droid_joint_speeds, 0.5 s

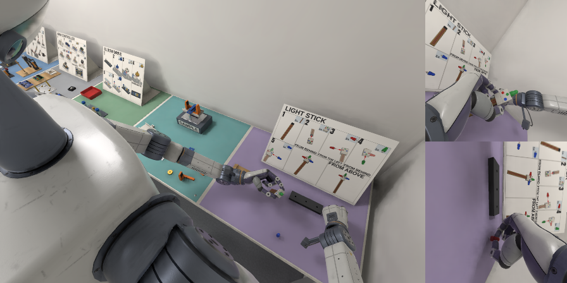R joints 15 53 -45 75 -1 -14 10, 566 -458 15, 44 -50 -74, 75 66 0, 1, tips 17 34 106, 19 56 108, 7 44 69, -9 40 61, -20 39 56. L joints 37 1 -89 48 35 42 80, 471 -223 127, -20 -98 -7, -91 22 -36, 15, tips 15 -24 124, 15 -65 126, 7 -44 66, -10 -42 58, -22 -41 53. Torso joints 803. Base. Camera 83 -269 810, 48 45 -76, 64 -76 -5

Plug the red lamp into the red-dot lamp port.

[0.02, 0.08, -0.04, 0.10, 0.07, -0.05, 0.00, 1.00, 0.000, 0.000, 0.000, 0.000, 0.000, 0.000, 0.000, 0.000, -0.010, -0.002, 0.000, -0.007, -0.001, 0.002, -0.005, 0.00, 0.00, 0.00, 0.01, 0.00, -0.01, -0.01, 1.00, 0.000, 0.000, 0.000, 0.000, 0.000, 0.000, 0.000, 0.000, 0.000, 0.000, 0.000, 0.000, 0.000, 0.000, 0.000, 0.000, 0.000, 0.000, 0.000]
